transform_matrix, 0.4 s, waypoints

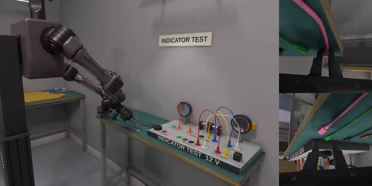R 548 -217 853, 44 -65 -62, 83 55 0, 27. L 545 198 818, 27 71 -64, -93 36 0, 12. Base. Camera -282 -1101 1316, 67 71 -21, 73 -69 1
right matrix: -0.342 0.832 0.437 0.548 0.515 0.555 -0.654 -0.217 -0.786 0.001 -0.618 0.853; gripper: 0.027
left matrix: -0.232 -0.933 0.275 0.545 -0.601 0.360 0.714 0.198 -0.765 0.000 -0.644 0.818; gripper: 0.012
base: 0.000 0.000 0.000

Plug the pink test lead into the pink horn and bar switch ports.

right matrix: -0.239 0.921 0.308 0.548 0.565 0.390 -0.727 -0.220 -0.790 0.000 -0.614 0.845
left matrix: -0.356 -0.899 0.253 0.545 -0.734 0.437 0.520 0.192 -0.578 -0.001 -0.816 0.837; gripper: 0.000
